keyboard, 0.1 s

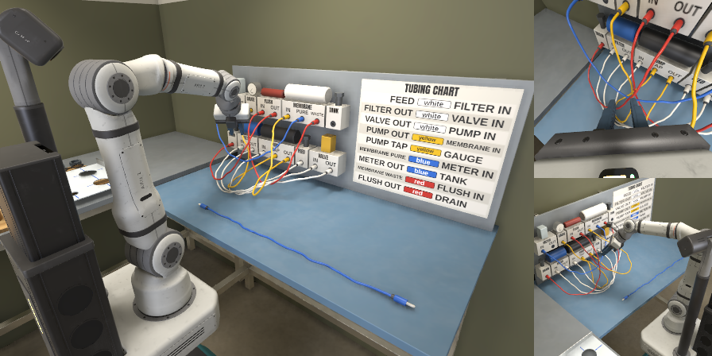R -112 299 1097, 5 77 63, 100 -1 -7, 25. Camera 531, -1 40 92, 100 2 0

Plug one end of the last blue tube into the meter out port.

> a12 f15 s16 q6
